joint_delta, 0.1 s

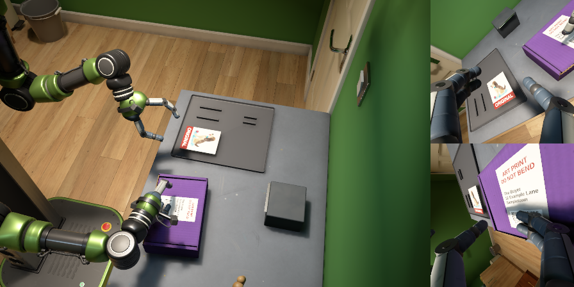R joints -4 9 81 88 -78 90, 550 20 99, 11 73 -67, -10 -67 -74, 47, tips 0 -33 145, 12 31 147, -12 31 147. L joints 8 -13 132 31 -97 33, 503 207 191, 82 -1 -57, -41 -71 -58, 69, tips 0 44 146, 12 -42 147, -12 -43 146. Torso joints 681. Base. Camera 801 -461 1062, -13 58 -80, 98 22 0

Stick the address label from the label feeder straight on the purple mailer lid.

R501494542494498538502t500499500i500502500m500501500 L499499501499501500501t500500500i500500500m500499501 B500500500
